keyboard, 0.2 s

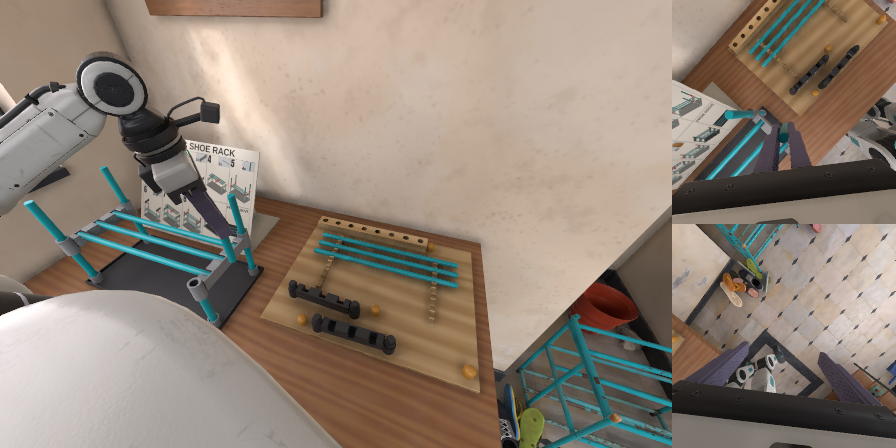R 470 308 -179, 0 100 0, 26 0 -97, 128. L -215 325 378, 19 97 12, 53 1 -85, 15. Base. Head 40 40. Camera 574, 0 64 77, 100 0 0

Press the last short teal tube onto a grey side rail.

L> a28 r8 s25 e4 x15
